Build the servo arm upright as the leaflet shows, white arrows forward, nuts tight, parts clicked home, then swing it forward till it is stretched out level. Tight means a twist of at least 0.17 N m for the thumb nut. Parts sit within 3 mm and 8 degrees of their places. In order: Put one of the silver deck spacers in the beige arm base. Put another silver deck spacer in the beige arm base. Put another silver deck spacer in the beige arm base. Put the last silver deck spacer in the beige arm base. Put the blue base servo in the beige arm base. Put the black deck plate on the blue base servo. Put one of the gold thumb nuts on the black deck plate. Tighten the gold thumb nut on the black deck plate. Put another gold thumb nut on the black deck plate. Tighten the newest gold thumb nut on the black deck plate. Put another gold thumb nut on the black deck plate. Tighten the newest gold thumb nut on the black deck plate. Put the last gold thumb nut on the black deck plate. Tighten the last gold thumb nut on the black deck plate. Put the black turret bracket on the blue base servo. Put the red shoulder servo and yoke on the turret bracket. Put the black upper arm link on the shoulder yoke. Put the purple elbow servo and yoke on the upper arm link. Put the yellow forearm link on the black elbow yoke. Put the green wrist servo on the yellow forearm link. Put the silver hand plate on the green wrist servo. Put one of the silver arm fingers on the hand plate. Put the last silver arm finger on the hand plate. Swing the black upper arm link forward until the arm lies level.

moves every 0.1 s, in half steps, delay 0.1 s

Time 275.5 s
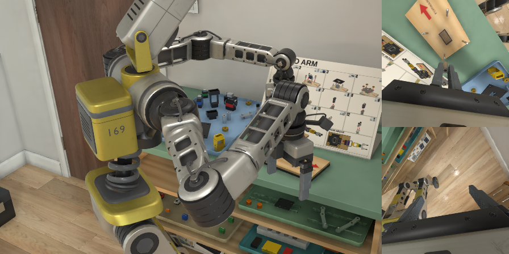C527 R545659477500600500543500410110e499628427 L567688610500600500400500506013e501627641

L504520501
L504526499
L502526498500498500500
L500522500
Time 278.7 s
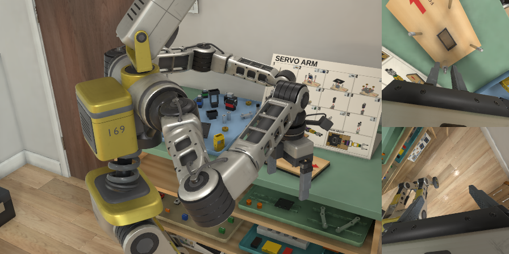C527 R545659477500600500543500410110e499628427 L567703610500600500400500505028e502634639

L470454540
L457474560500498500500
L447492571
L440500576500498502503
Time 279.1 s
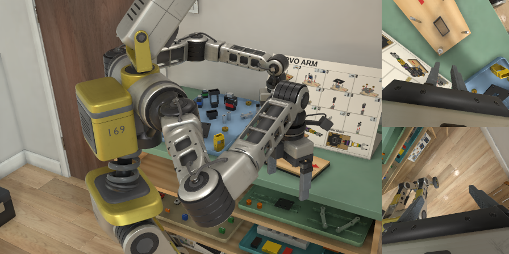C527 R545659477500600500543500410110e499628427 L560694620501600500400501504028e492630652

L439502580500498502500
L441504580500498500500
L439504580500496500500e432492548
L440506578
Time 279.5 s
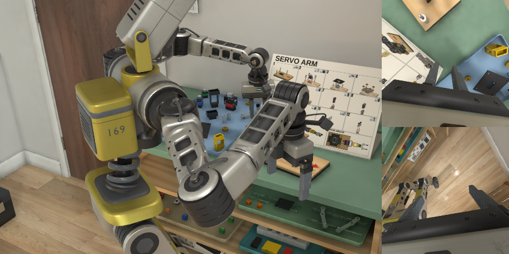C527 R545659477500600500543500410110e499628427 L546694638501600500400501503031e477629665

L442508578500498502500
L440516578502498502500
L442518578
L444518575500498500500
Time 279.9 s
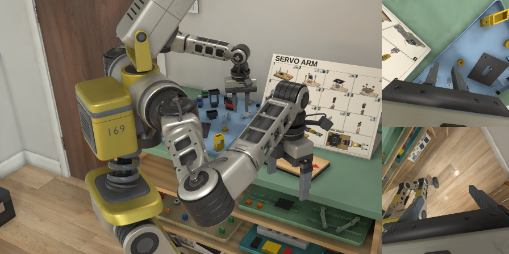C527 R545659477500600500543500410110e499628427 L533697655500600500400500501031e462629672

L447518567500496500500
L459518555
L474518537
L487518518
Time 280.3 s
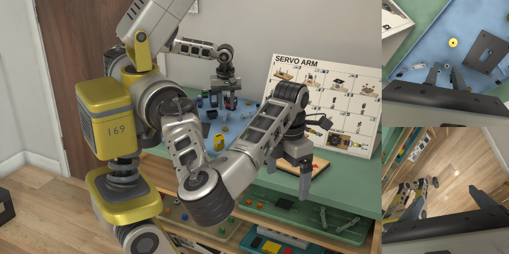C527 R545659477500600500543500410110e499628427 L523701669500600500400500499031e452631674

L495514507
L498510502
hold
L500502500
